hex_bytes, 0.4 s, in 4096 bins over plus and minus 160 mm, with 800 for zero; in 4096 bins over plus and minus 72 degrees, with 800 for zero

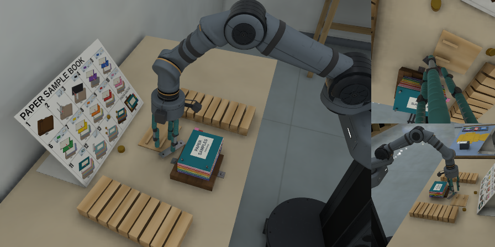R -67 784 677, -7 100 -6, -67 0 74, 48. Base. Camera 832, 0 72 70, 100 0 0

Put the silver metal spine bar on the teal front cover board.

8167F583C7F57F67FE9FE800800800
